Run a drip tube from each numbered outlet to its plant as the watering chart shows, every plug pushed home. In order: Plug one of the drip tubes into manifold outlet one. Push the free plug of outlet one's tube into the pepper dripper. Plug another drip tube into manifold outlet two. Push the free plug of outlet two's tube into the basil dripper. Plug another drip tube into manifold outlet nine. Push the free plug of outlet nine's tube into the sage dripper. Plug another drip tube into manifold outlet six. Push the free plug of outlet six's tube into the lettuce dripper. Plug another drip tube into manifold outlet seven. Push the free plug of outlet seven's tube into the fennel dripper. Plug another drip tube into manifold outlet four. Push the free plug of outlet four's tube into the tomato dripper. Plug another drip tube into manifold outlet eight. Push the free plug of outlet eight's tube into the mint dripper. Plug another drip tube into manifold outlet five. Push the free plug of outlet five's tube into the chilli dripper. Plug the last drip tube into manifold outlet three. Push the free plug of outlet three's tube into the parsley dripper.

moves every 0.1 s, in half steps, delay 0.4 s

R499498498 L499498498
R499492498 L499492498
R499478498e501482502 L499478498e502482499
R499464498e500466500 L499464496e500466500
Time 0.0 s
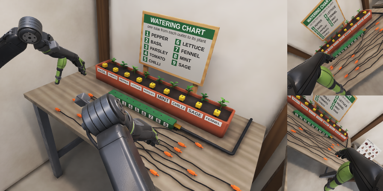C534 R502609340500600500565500576096t515488623i521606624m504606625r487607622l472604602e518592259 L435598421500600500435501424096t515512623i521394624m504394625r487393622l472396602e356591396

R499458498e500460500 L499458496e500460500
R499466496e500466500 L499466498e500466500
R499480498e500482500 L499480498e500480500
R499494498
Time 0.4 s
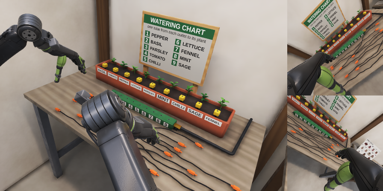C534 R502604340500600500565500576096t515488623i521606624m504606625r487607622l472604602e518588259 L435593421500600500435501424096t515512623i521394624m504394625r487393622l472396602e356587396

hold
hold
hold
hold
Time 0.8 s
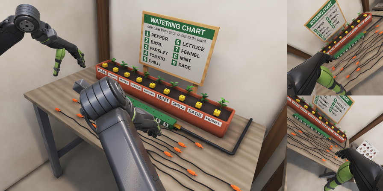C534 R502600340500600500565500576096t515488623i521606624m504606625r487607622l472604602e518583259 L435589420500600500435500424096t515512623i521394624m504394625r487393622l472396602e356582396

B503501501
B510503502
B519505503
B528507505
B537509507
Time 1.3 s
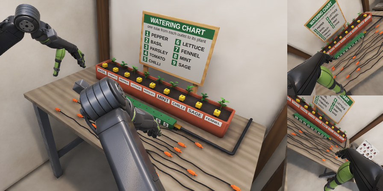C534 R502600340500600500565500576096t515488623i521606624m504606625r487607622l472604602e518583260 L435589421500600500435501424096t515512623i521394624m504394625r487393622l472396602e356582396

B543511508
B548513509
B551514510
B553514510
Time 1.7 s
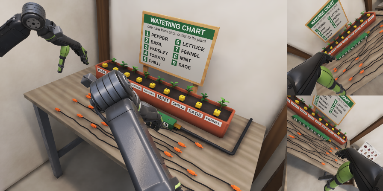C534 R506600352500600500564500577096t515488623i521606624m504606625r487607622l472604602e523583272 L438589432500600501437501423096t515512623i521394624m504394625r487393622l472396602e360582406

B553514510
B553514510
B550513510
B545512509
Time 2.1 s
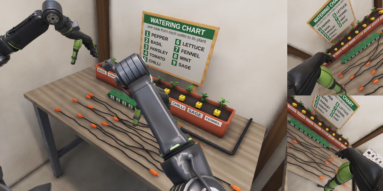C534 R514600377500600500562500578096t515488623i521606624m504606625r487607622l472604602e533583297 L444589454500600500439500421096t515512623i521394624m504394625r487393622l472396602e366582426

B539510507
B532508506
B524506505
B515504503
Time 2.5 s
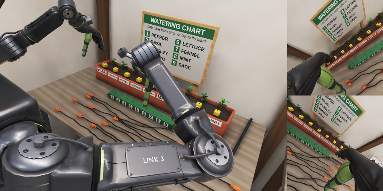C534 R521600401500600500560501580096t515488623i521606624m504606625r487607622l472604602e542583321 L448590476500600500441500419096t515512623i521394624m504394625r487393622l472396602e371582446

hold
hold
hold
hold
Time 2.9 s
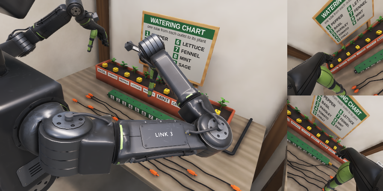C534 R524600414500600500559501581096t515488623i521606624m504606625r487607622l472604602e547583333 L450589487500600500442500418096t515512623i521394624m504394625r487393622l472396602e373582456

hold
L501502504
hold
hold
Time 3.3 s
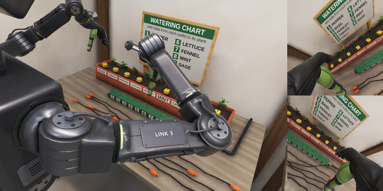C534 R524600412500600500559500581096t515488623i521606624m504606625r487607622l472604602e547583334 L450589486500600501442501418096t515512623i521394624m504394625r487393622l472396602e373582456

hold
hold
hold
L499504498
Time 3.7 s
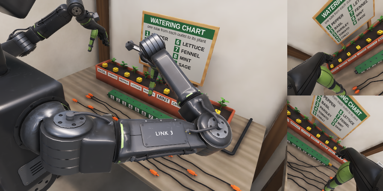C534 R524600413500600500558500581096t515488623i521606624m504606625r487607622l472604602e547583334 L450589487500600500442500418096t515512623i521394624m504394625r487393622l472396602e373582456

L495514498
L490528497499502498500e492530495
L486542497497502499500e488544492
L480554497e482550488
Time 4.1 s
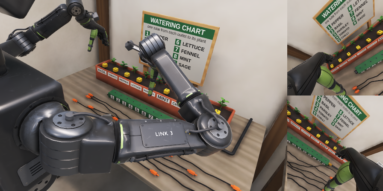C534 R524600413500600500559500581096t515488623i521606624m504606625r487607622l472604602e547583334 L450590487500600500442500418096t515512623i521394624m504394625r487393622l472396602e373583456

L473562496497500499500e474556482
L468566495e468560478
L465568492e466558474
L462562491e463552471
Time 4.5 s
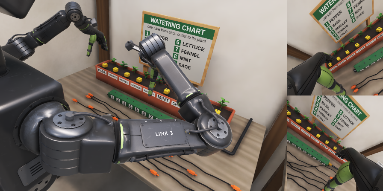C534 R524600413500600500559500581096t515488623i521606624m504606625r487607622l472604602e547583334 L447599487501600499442500419096t515512623i521394624m504394625r487393622l472396602e370591454

L461556489503500501500e465546471
L462550491e468540472
L469538491501498502500e473530476
L476526492501498502500e480518482
